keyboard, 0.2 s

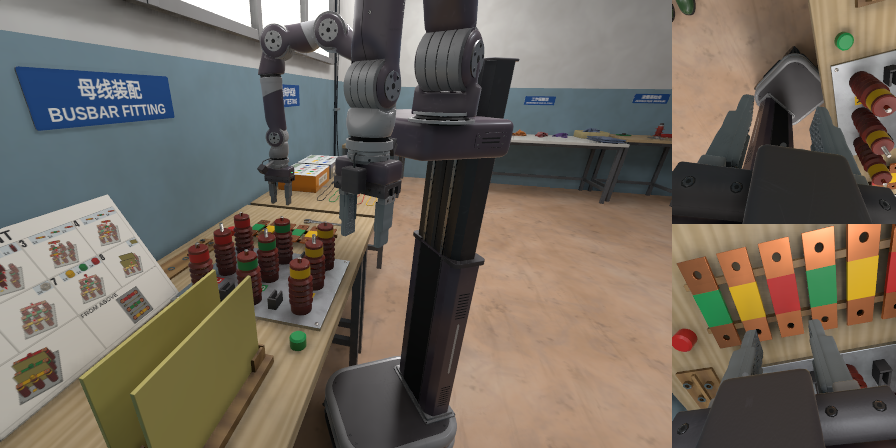R -193 361 1072, 0 100 0, 96 0 -28, 46. L 49 214 473, -1 100 -1, -77 0 64, 56. Base. Camera 1351, 0 39 92, 100 -1 0

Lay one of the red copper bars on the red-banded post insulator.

R> f44 w3 q1
